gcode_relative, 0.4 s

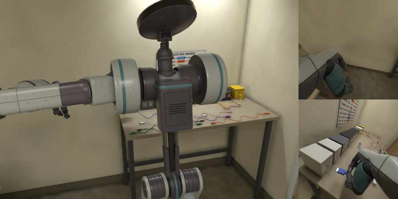R 782 86 81, 25 4 -97, 14 -99 0, 0, tips 24 47 134, 28 65 136, 9 56 80. L 430 516 217, 16 -20 -97, -78 -63 0, 11, tips 24 -36 134, 26 -81 135, 8 -54 93. Base. Camera -953 298 817, 91 -21 -36, -23 -97 -2

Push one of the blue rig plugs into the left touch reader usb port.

T1 G91 G1 X12.1 Y-2.6 Z-18.6 A0.1 B0.0 C-7.2 S0.0
T1 M100 (thumb) 0.2 1.9 -0.8
T1 M100 (index) 0.3 -2.0 -1.7
T1 M100 (middle) 0.0 0.0 -1.1
